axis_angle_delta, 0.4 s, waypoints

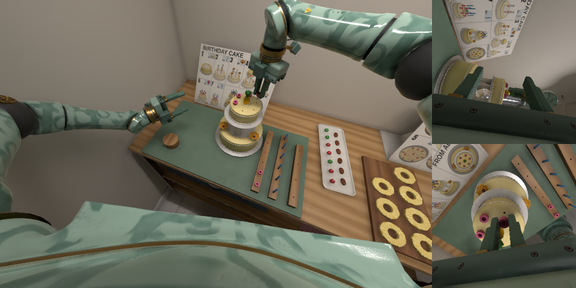R 562 -91 276, -1 1 -100, -71 -70 0, 17. L 569 206 195, 63 -78 1, 0 1 100, 72. Base. Camera 112 9 614, 53 7 -84, 12 -99 0

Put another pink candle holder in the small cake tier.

right position: 0.0 -0.2 -0.7; rotation: -0.04 -1.00 0.01 0.5; gripper: 1.4
left position: 0.0 0.0 0.0; rotation: 0.14 -0.75 -0.65 0.1
base: 0.0 0.0 0.0
